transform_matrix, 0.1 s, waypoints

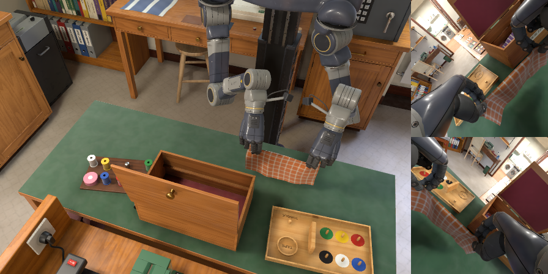R 447 80 152, 0 1 -100, 96 27 0, 0, tips 17 33 123, 22 52 124, 7 45 124, -10 43 56, -22 42 51. L 432 272 154, 0 0 -100, -99 13 0, 0, tips 19 -37 122, 23 -55 124, 7 -44 124, -10 -43 56, -22 -42 51. Base. Camera 1179 234 1040, -61 -28 -75, -40 92 -2
right matrix: -0.272 0.962 -0.003 0.447 0.962 0.272 0.011 0.080 0.012 0.000 -1.000 0.152; gripper: 0.000; thumb: 0.017 0.033 0.123; index: 0.022 0.052 0.124; middle: 0.007 0.045 0.124; ring: -0.010 0.043 0.056; little: -0.022 0.042 0.051
left matrix: -0.126 -0.992 -0.002 0.432 -0.992 0.126 0.005 0.272 -0.004 0.002 -1.000 0.154; gripper: 0.000; thumb: 0.019 -0.037 0.122; index: 0.023 -0.055 0.124; middle: 0.007 -0.044 0.124; ring: -0.010 -0.043 0.056; little: -0.022 -0.042 0.051
base: 0.000 0.000 0.000

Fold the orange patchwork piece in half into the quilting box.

right matrix: -0.273 0.962 -0.003 0.447 0.962 0.273 0.006 0.085 0.007 -0.001 -1.000 0.152; thumb: 0.016 0.043 0.121; index: 0.022 0.050 0.123; middle: 0.006 0.040 0.122
left matrix: -0.126 -0.992 -0.001 0.432 -0.992 0.126 0.000 0.278 0.000 0.001 -1.000 0.152; thumb: 0.016 -0.043 0.121; index: 0.023 -0.054 0.123; middle: 0.006 -0.040 0.122
base: 0.000 -0.006 0.001
